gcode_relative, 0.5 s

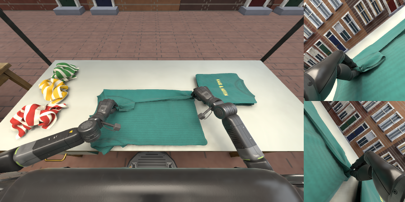R 488 -276 834, 56 2 -83, 73 47 50, 0, tips 15 39 125, 22 52 126, 3 48 126, -13 47 122, -27 49 109. L 396 221 838, 49 -5 -87, -87 7 -50, 0, tips 16 -36 125, 20 -51 126, 2 -48 126, -12 -47 121, -28 -49 109. Base. Head 0 54. Camera 83 0 1369, 55 0 -83, 0 -100 0

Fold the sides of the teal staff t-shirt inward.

T1 G91 G1 X1.5 Y-0.8 Z-1.3 A0.0 B0.0 C0.0 S0.5
T2 G91 G1 X2.4 Y-0.9 Z-0.1
